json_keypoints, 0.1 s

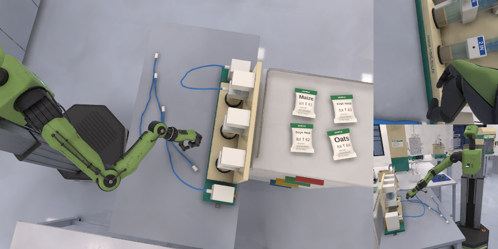R 424 -571 68, -14 -62 -77, 95 -31 7, 15, tips 17 26 107, 17 68 108, 6 44 75, -10 40 66. Base. Camera 255 -726 1533, 15 17 -97, 74 -68 -1
{"arm": {"points": [441.4, -496.2, 160.0, 407.8, -565.6, 66.4, 440.5, -576.3, 68.9], "thumb": [17.0, 26.2, 106.6], "index": [17.3, 67.7, 107.6], "middle": [6.1, 43.6, 74.6], "ring": [-10.0, 40.4, 66.0]}, "base": [0.0, 0.0, 0.000]}

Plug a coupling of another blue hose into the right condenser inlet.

{"arm": {"points": [413.1, -524.9, 150.5, 383.3, -600.8, 60.8, 416.7, -609.2, 63.3], "thumb": [17.0, 26.1, 106.7], "index": [17.2, 67.4, 107.8], "middle": [6.3, 44.0, 74.7], "ring": [-10.0, 40.2, 66.1]}}
